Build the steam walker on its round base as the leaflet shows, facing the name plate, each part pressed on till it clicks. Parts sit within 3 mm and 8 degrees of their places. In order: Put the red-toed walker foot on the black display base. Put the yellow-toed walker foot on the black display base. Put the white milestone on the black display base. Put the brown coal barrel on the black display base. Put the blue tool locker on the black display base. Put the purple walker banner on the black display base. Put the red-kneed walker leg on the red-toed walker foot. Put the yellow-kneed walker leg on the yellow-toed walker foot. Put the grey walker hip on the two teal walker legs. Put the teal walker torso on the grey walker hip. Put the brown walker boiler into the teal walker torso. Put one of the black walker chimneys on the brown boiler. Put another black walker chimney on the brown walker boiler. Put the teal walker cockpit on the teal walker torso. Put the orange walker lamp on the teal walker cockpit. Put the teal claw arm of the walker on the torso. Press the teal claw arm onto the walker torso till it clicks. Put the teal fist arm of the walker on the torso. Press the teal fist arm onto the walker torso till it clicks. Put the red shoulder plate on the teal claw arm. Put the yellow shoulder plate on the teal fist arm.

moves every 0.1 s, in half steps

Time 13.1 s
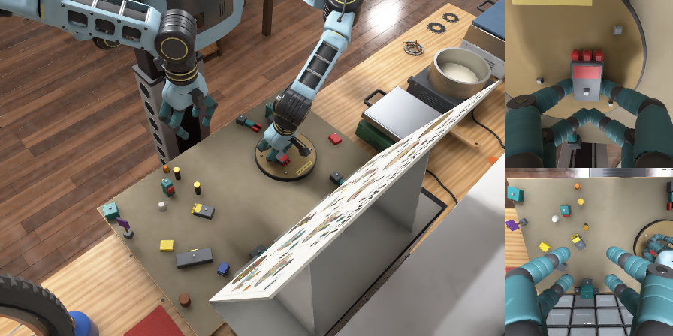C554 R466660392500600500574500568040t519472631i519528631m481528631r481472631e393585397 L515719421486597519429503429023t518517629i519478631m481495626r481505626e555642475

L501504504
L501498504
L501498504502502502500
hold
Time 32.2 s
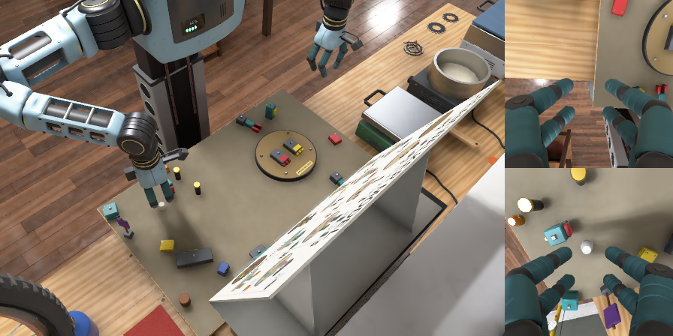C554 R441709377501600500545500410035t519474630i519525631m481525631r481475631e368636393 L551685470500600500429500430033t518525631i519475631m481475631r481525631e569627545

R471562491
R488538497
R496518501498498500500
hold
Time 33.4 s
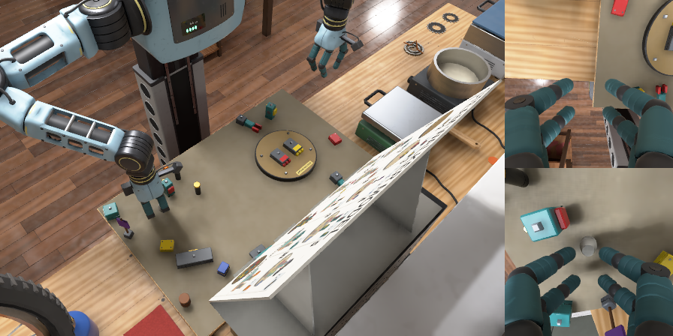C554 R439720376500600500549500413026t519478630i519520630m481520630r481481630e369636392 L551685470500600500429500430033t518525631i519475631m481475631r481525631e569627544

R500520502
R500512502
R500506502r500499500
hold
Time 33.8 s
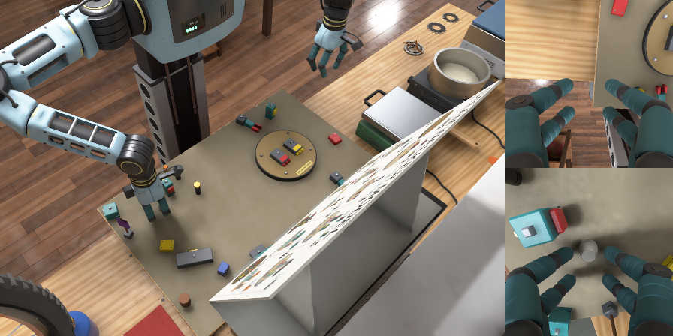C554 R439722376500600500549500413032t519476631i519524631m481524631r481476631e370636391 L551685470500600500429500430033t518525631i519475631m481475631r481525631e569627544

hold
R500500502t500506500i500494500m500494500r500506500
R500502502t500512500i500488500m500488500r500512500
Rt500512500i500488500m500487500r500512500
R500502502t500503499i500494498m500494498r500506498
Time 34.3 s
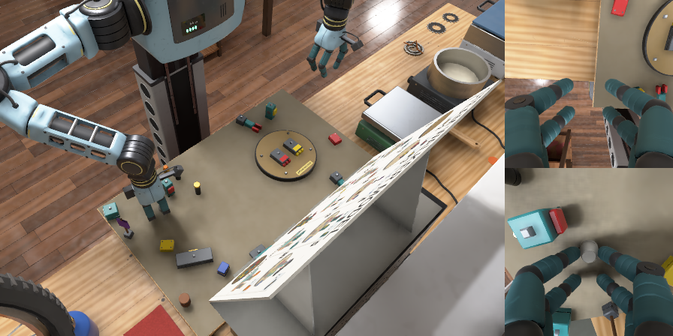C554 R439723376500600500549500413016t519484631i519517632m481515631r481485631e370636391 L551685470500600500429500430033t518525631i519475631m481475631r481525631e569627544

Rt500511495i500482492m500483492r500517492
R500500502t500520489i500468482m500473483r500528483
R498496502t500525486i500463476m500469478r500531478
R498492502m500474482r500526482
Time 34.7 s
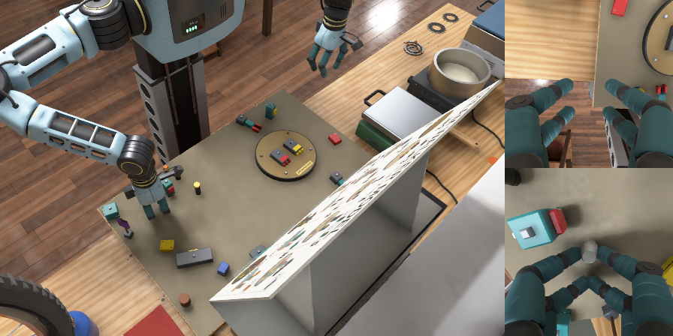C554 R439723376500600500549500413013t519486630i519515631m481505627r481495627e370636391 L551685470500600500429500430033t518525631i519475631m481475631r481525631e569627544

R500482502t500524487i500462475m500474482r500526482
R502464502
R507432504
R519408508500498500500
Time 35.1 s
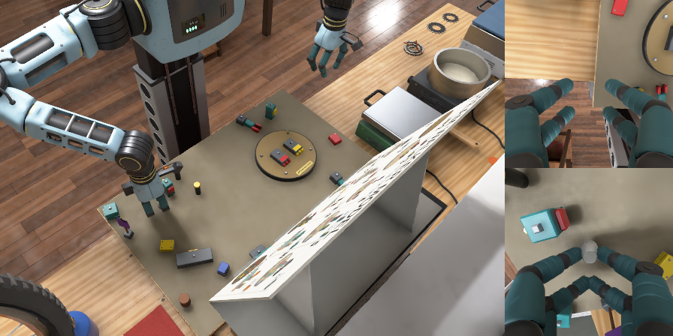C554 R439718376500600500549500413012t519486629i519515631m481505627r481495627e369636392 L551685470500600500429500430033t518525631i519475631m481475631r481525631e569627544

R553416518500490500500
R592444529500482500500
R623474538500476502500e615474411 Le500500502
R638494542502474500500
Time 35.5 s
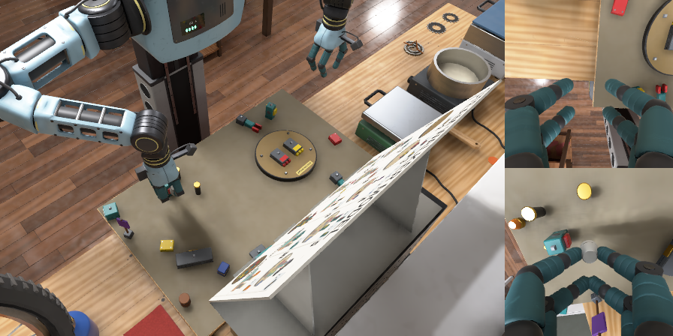C554 R451707379500600500556500417012t519487629i519515631m481505627r481495627e377634385 L551685470500600500429500430033t518525631i519475631m481475631r481525631e569627544

R642502543500474500500
R644506545500474498500
R643506547500474498500
R645508549500474498500
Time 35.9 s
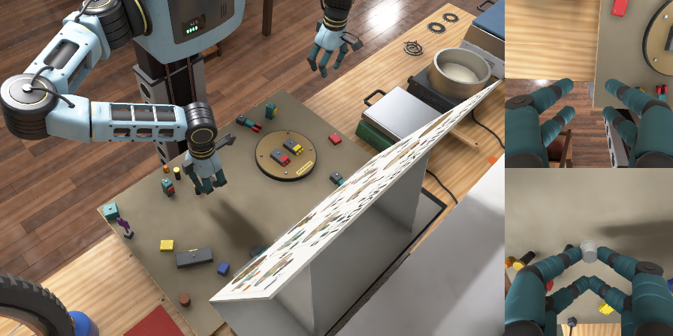C554 R472707385499600500566500425012t519487629i519515631m481505627r481495627e403630373 L551685470500600500429500430033t518525631i519475631m481475631r481525631e569627544

R645508547500472498500e662496490
R645510547500472498500
R646508545501472496500
R644508545501474496500
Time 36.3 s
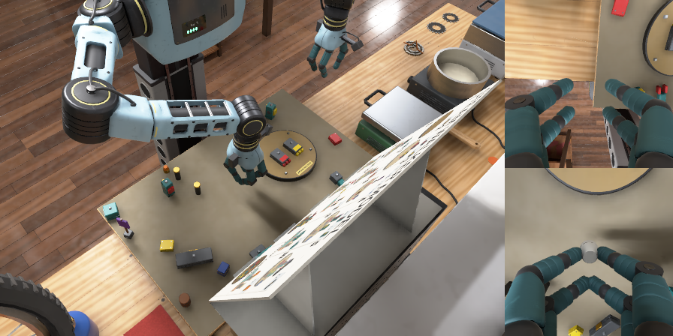C554 R499709393498600500578501437012t519487629i519515631m481505627r481495627e429630373 L551685470500600500429500430033t518525631i519475631m481475631r481525631e569627545

R638508544499474496500
R622512540499476496500t500523488i500462474
R584522527
R544530516
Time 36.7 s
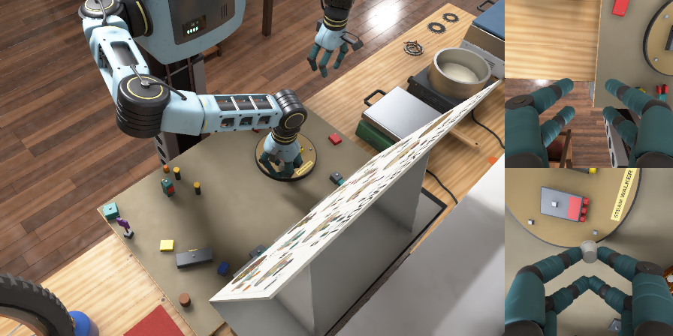C554 R519711399499600500585501448012t518486629i519515631m481505627r481495627e449634379 L551685470500600500429500430033t518525631i519475631m481475631r481525631e569627545

R513526505
R502514500500498498500
R498506500
hold
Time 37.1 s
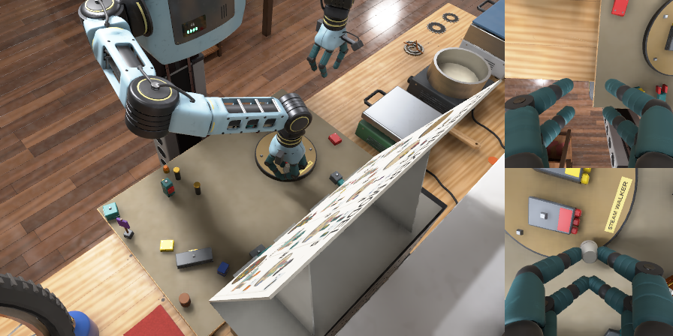C554 R521715400500600500586500449012t518486629i519515631m481505627r481495627e451636381 L551685470500600500429500430033t518525631i519475631m481475631r481525631e569627545

hold
hold
hold
R496498499
R494498499
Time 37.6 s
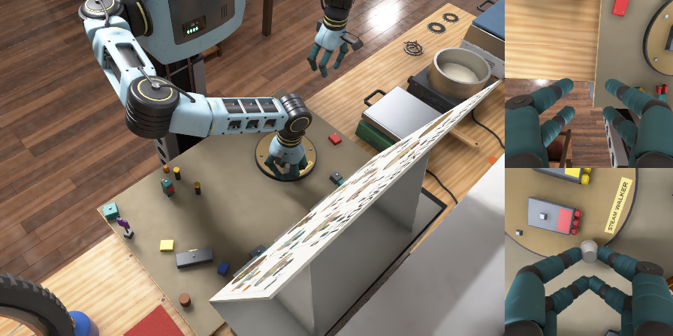C554 R522715400500600500586500449012t518486629i519515631m481505627r481495627e451636380 L551685470500600500429500430033t518525631i519475631m481475631r481525631e569627545

hold
hold
hold
R496506501497500495500
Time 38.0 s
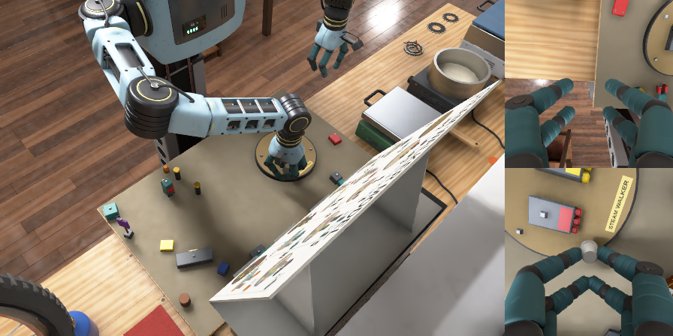C554 R521715400500600500586500449012t518486629i519515631m481505627r481495627e451636380 L551685470500600500429500430033t518525631i519475631m481475631r481525631e569627545

R495512503495500493500
R495514503
R496512501
R498510502
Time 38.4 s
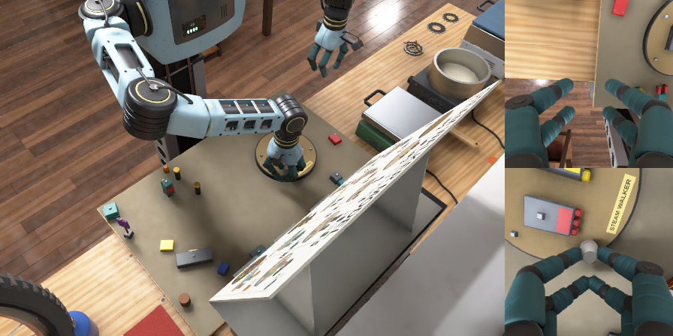C554 R521717400503600498586497449012t518486629i519515631m481505627r481495627e450636380 L551685470500600500429500430033t518525631i519475631m481475631r481525631e569627545

R498510502
R498510502
R498512502
R498514500
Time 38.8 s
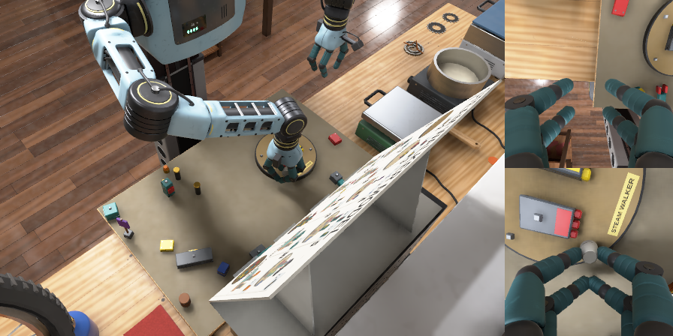C554 R521719400503600498586497449012t518486629i519515631m481505627r481495627e450637380 L551685470500600500429500430033t518525631i519475631m481475631r481525631e569627545

R498516500t500522489i500461473
R496518499
R496522499
R496524499
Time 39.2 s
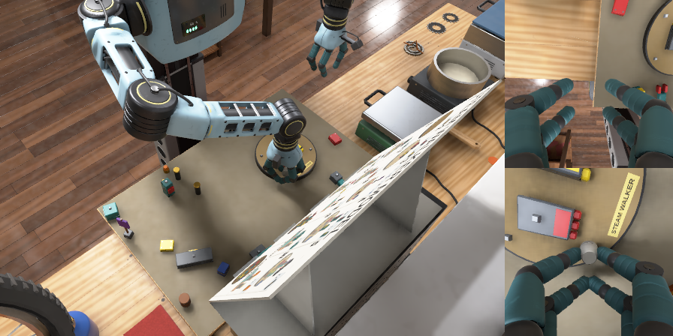C554 R521719400504600499586496449013t518486629i519515630m481505627r481495627e450638380 L551685471500600500429500430033t518525631i519475631m481475631r481525631e569627545

R496524499t500524487i500463476
hold
R496522499
R496516499
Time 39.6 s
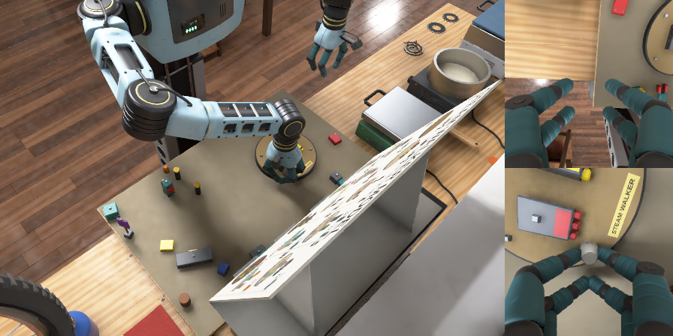C554 R521720400504600499586496449013t518486629i519515630m481505627r481495627e450638380 L551685471500600500429500430033t518525631i519475631m481475631r481525631e569627544

R496508499
R496502499
R496498499
R496498499498500502500
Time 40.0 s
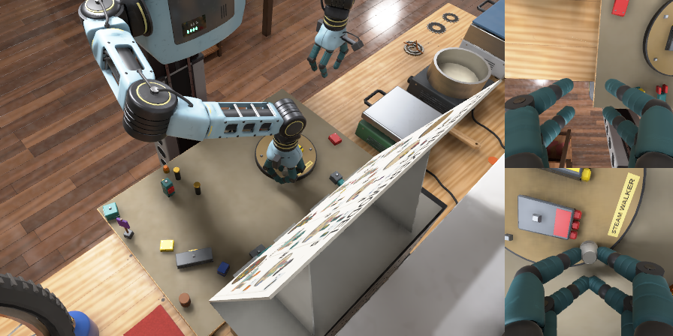C554 R521719400504600499586496449012t518486629i519515630m481505627r481495627e450638380 L551685470500600500429500430033t518525631i519475631m481475631r481525631e569627544

hold
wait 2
Rt500513495i500479490m500486492r500514492
R496498499t500499500i500499500m500501500r500499500
R496496499t500498500i500502500m500502500r500498500
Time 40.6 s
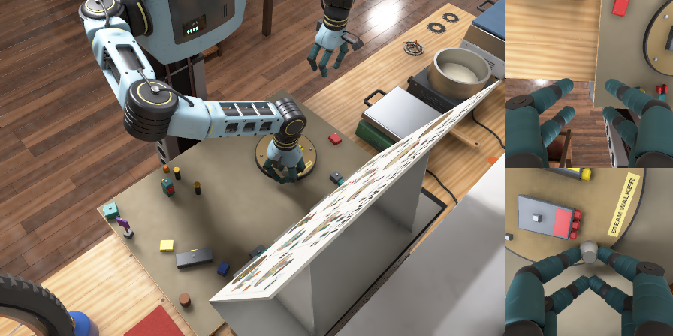C554 R521719400503600498586496450014t518485629i519516630m481506627r481494627e450638380 L551685470500600500429500430033t518525631i519475631m481475631r481525631e569627545

Rt500496500i500504500m500504500r500496500
R498496502t500491501i500508500m500512502r500488502
R498494502t500490501i500509500m500515503r500486503
Rt500494501i500506500m500514503r500486503
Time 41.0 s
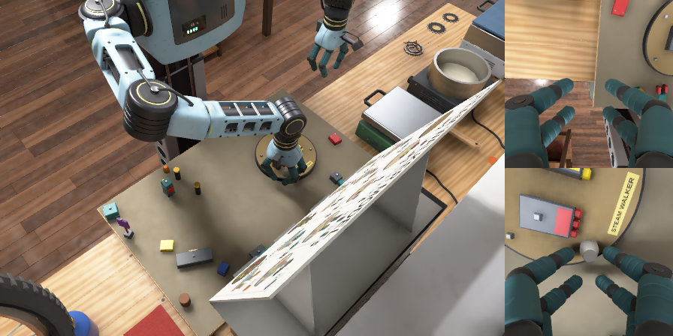C554 R521718400503600498586496449033t518476630i519524631m481518629r481482629e450637380 L551685470500600500429500430033t518525631i519475631m481475631r481525631e569627545

R498492502m500509502
R498480500m500506501r500494501
R495466497500504500500t500499501
R481464477500522500500
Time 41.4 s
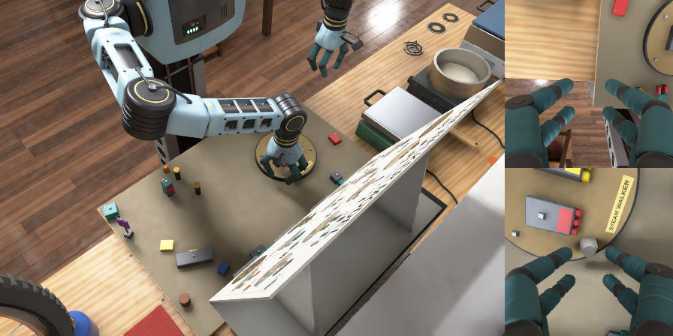C554 R521715400503600498586496449035t518474631i519526631m481525631r481475631e450636380 L551685470500600500429500430033t518525631i519475631m481475631r481525631e569627545

R463470455500542500500
R446484432500562500500e446482475
R437492418502576500500
R432498413502582502500
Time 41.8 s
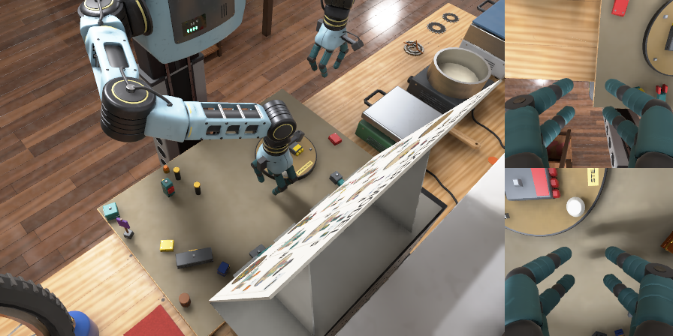C554 R513712389503600498563496422036t518474631i519526631m481525631r481475631e441633376 L551685470500600500429500430033t518525631i519475631m481475631r481525631e569627545

R430500412502584502500
R430502412500584502500
R431502415500584500500
R431502415500584500500
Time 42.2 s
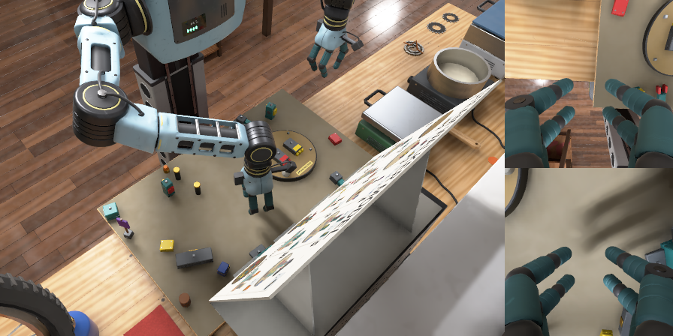C554 R503712376501600497525497403036t518474631i519526631m481525631r481475631e430633373 L551685470500600500429500430033t518525631i519475631m481475631r481525631e569627545

R431500415500584500500
R431500415502584500500
R433500415502584500500
R433502417500584500500e455498498
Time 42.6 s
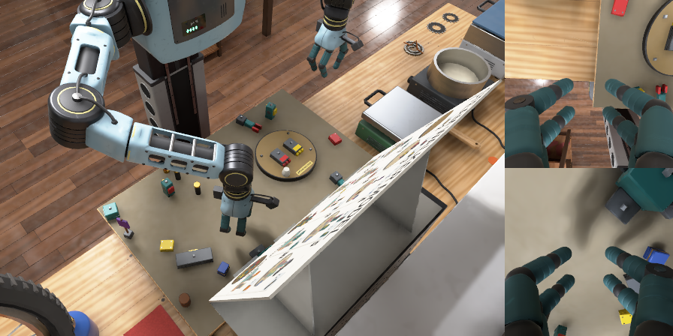C554 R491713360500600499472499404036t518474631i519526631m481525631r481475631e420633372 L551685470500600500429500430033t518525631i519475631m481475631r481525631e569627545

R435502417500584500500
R435500417500584500500
R437500416500584500500
R437500416500584500500
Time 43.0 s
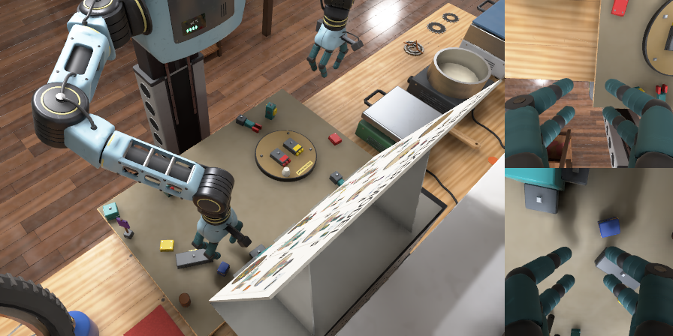C554 R480713346500600500430499429036t518474631i519526631m481525631r481475631e413633372 L551685470500600500429500430033t518525631i519475631m481475631r481525631e569626545

R437500416500584500500
R437500416500584500500
R437500418500582500500
R439500418498580500500
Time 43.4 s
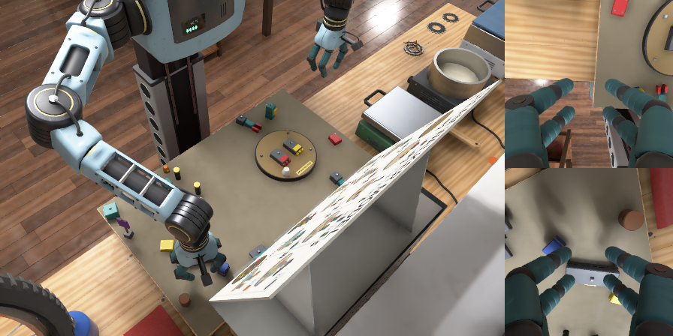C554 R470713332500600501405500469036t518474631i519526631m481525631r481475631e409634372 L551685470500600500429500430033t518525631i519475631m481475631r481525631e569626545

R444502424498574500500
R458508443498558500500
R473514465498536500500
R487512485498518500500
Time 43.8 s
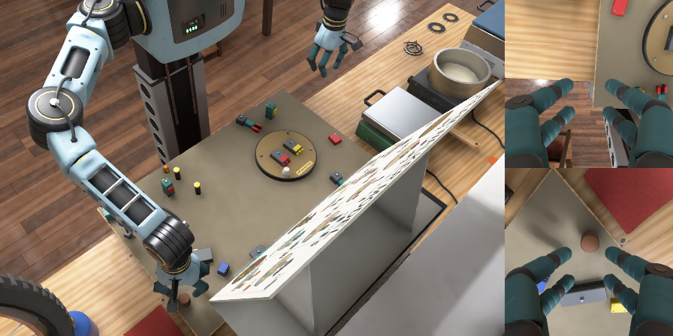C554 R463715323500600500400500500036t518474631i519526631m481525631r481475631e409636372 L551685470500600500429500430033t518525631i519475631m481475631r481525631e569626545

hold
hold
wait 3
R502498502
R501498504
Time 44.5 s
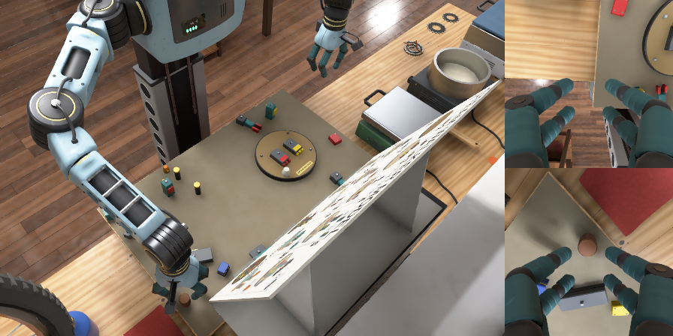C554 R463716322500600500400500502036t518474631i519526631m481525631r481475631e409636372 L551685470500600500429500430033t518525631i519475631m481475631r481525631e569626545

R501498504
hold
hold
R500508502
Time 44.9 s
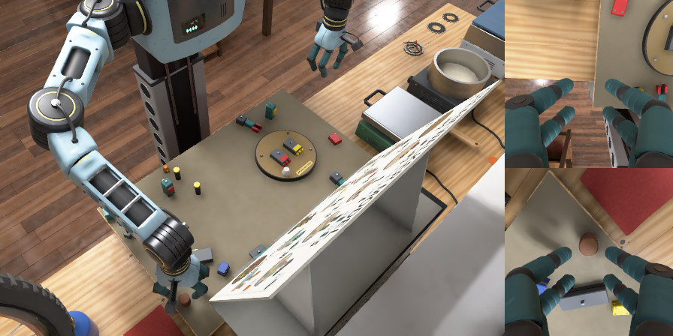C554 R463716322500600500400500502036t518474631i519526631m481525631r481475631e409636372 L551685470500600500429500430033t518525631i519475631m481475631r481525631e569626545

R500516500
R500524500
R500526500
R500524502
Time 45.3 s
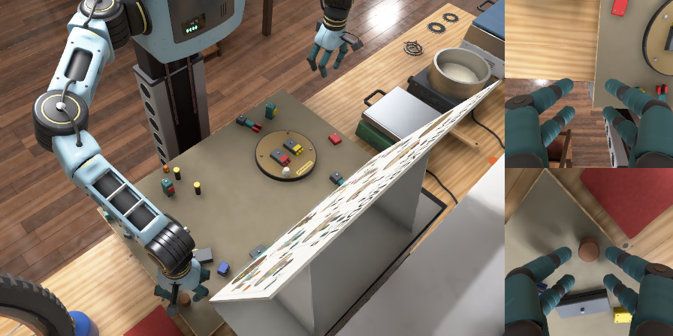C554 R463720322500600500400500502036t518474631i519526631m481525631r481475631e411638372 L551685470500600500429500430033t518525631i519475631m481475631r481525631e569626545

R500518502
hold
R497504503
hold
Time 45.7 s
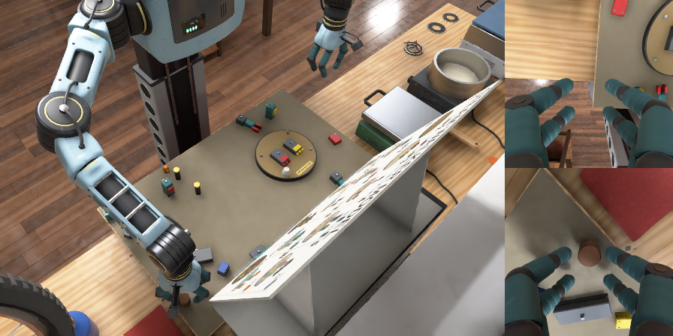C554 R463721322500600500400500502036t518474631i519526631m481525631r481475631e412639372 L551685470500600500429500430033t518525631i519475631m481475631r481525631e569626545

hold
hold
R500500502t500507499i500495500m500495500r500505500
Rt500513499i500489500m500489500r500511500
R500502502t500512500i500489501m500489501
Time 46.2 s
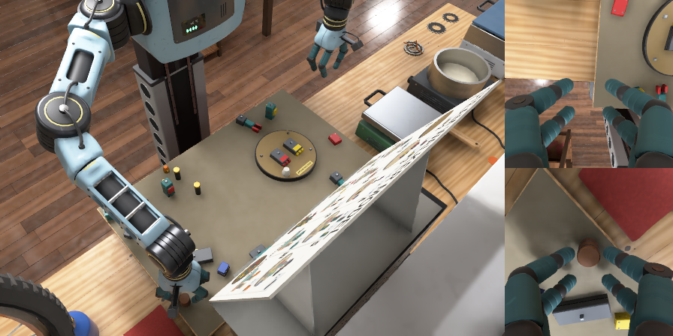C554 R463722322500600500400500502026t518480631i519522631m481521631r481479631e411639372 L551685470500600500429500430033t518525631i519475631m481475631r481525631e569626545

Rt500510500i500489500m500489500r500511500
Rt500505498i500491496m500493497r500507497
R498500502t500514492i500476487m500480489r500519490
R498498502t500523486i500463477m500471480r500529480
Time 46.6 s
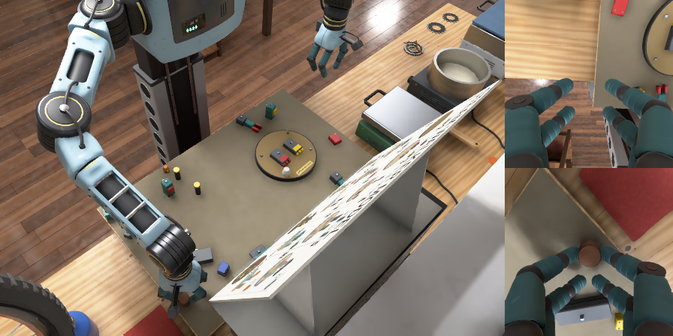C554 R463722322500600500400500502018t518484631i519518631m481508628r481492628e412639372 L551685470500600500429500430033t518525631i519475631m481475631r481525631e569626545

R500494502t500524486i500464477
R500478502t500526487i500462477m500476484r500524484
R503464507500502500500i500462476e498480498
R520458529500516500500
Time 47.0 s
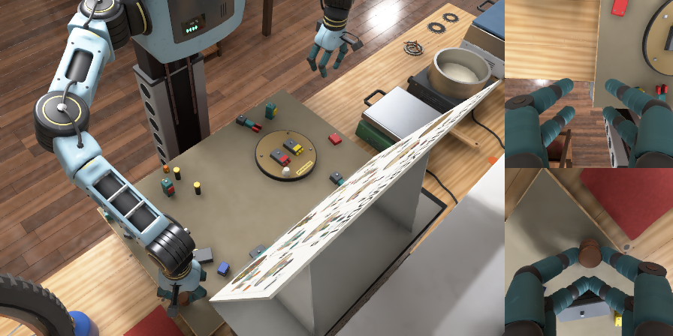C554 R463720322500600500400500502017t518485629i519518631m481505626r481495626e411638372 L551685470500600500429500430033t518525631i519475631m481475631r481525631e569626545

R544458557500532500500
R565464583502548500500
R576468597502556500500
R581474603502560500500
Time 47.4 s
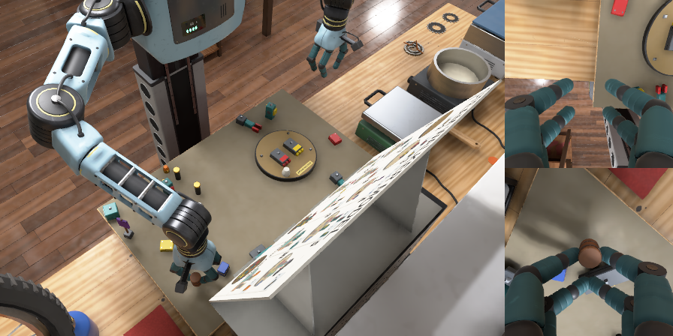C554 R472713333500600500403500524017t518485630i519517631m481505626r481495626e411634372 L551685470500600500429500430033t518525631i519475631m481475631r481525631e569627545

R584480607500562500500
R584484607500562500500e548484498
R584488607502562500500
R584490607502562500500
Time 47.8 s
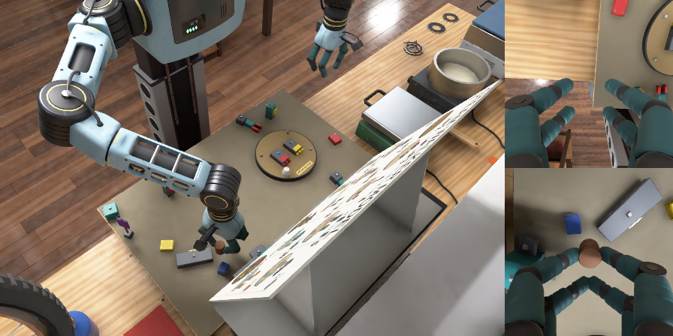C554 R486711350500600499417500556017t518485630i519517631m481505626r481495626e417631372 L551685470500600500429500430033t518525631i519475631m481475631r481525631e569627545

R584490607502562498500
R584490607500562498500
R582490607500562498500
R582492607500562500500
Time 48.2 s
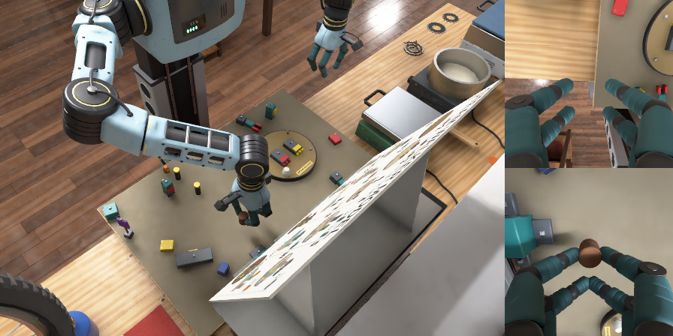C554 R501709368500600499442500581017t518485630i519517631m481505626r481495626e428630373 L551685470500600500429500430033t518525631i519475631m481475631r481525631e569627545

R583492605502562500500e587492522
R585492605502562498500e590496527
R585490605500562498500
R582490607500562498500
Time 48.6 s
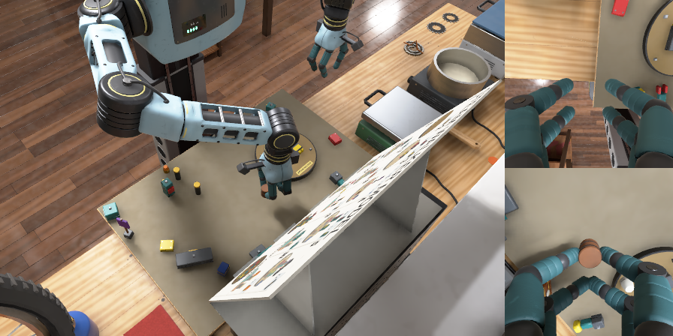C554 R515708385499600500473500596017t518485630i519517631m481505626r481495626e443629377 L551685470500600500429500430033t518525631i519475631m481475631r481525631e569627545

R582490607500564498500
R583494605500564498500
R583496605500562498500
R583502605500562498500
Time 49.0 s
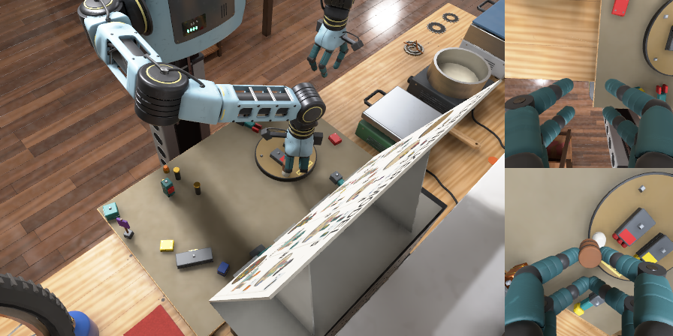C554 R527707400499600500505500600017t518485630i519517631m481505626r481495626e458630385 L551685470500600500429500430033t518525631i519475631m481475631r481525631e569627545

R583506605500562498500
R579512602500560498500
R571516592500554498500
R549528564500538498500
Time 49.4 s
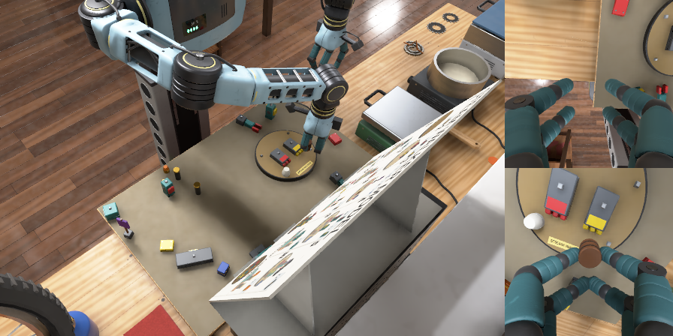C554 R543709419499600500542501591017t518485630i519517631m481505626r481495626e472634398 L551685470500600500429500430033t518525631i519475631m481475631r481525631e569627545

R525534534
R506530512
hold
Rt501525488i500461475
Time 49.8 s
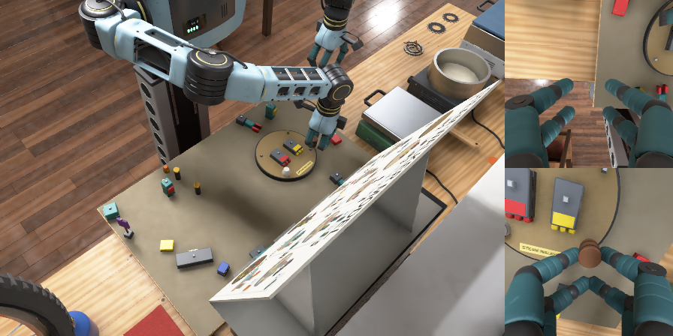C554 R547714423499600500550500587017t518485630i519517631m481505626r481495626e475637404 L551685470500600500429500430033t518525631i519475631m481475631r481525631e569627544

hold
hold
R498498500
hold
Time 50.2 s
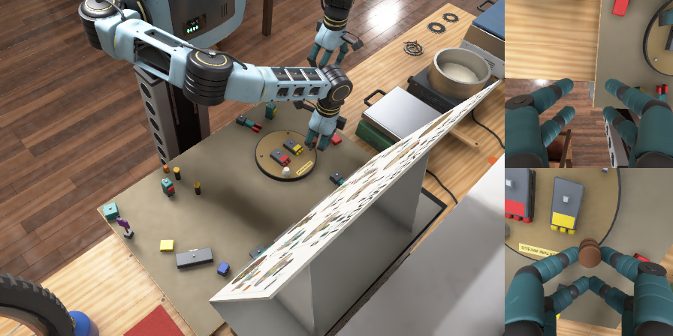C554 R547714423500600500550500587017t519485630i519517631m481505626r481495626e475637403 L551685470500600500429500430033t518525631i519475631m481475631r481525631e569627545

R497502497500500498500
R495508497505500497500
R493512496505500495500
R495512497
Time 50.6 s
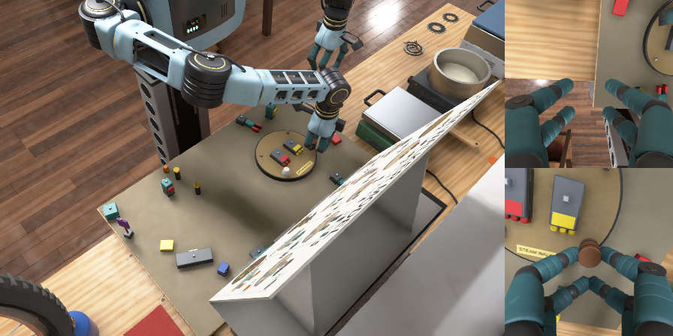C554 R546715423501600502550498587017t519485630i519517631m481505626r481495626e475638402 L551685470500600500429500430033t518525631i519475631m481475631r481525631e569627544

R497510497
R496510499
R498510502
R498512502
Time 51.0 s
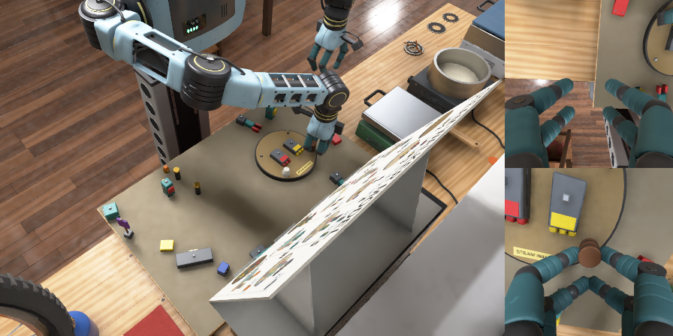C554 R546717422502600502550497587017t519485630i519517630m481505626r481495626e474639402 L551685470500600500429500430033t518525631i519475631m481475631r481525631e569627545

R498514502
R496518501
R498518502
R498520500
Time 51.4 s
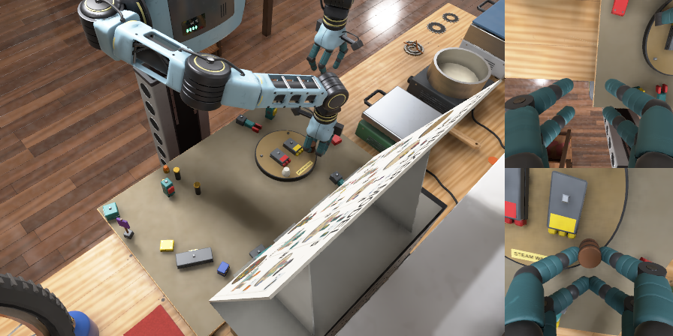C554 R546718423502600503550497587017t519485630i519517630m481505626r481495626e475640403 L551685470500600500429500430033t518525631i519475631m481475631r481525631e569627544

R498524500
R498524502t499526487i500462477
hold
hold
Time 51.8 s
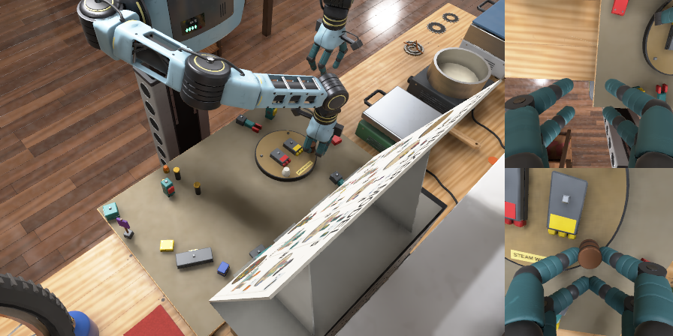C554 R546719422501600503550497587016t518485629i519517630m481505626r481495626e475641403 L551685471500600500429500430033t518525631i519475631m481475631r481525631e569627544

R500520500
R500512502
R500506502
R500500502
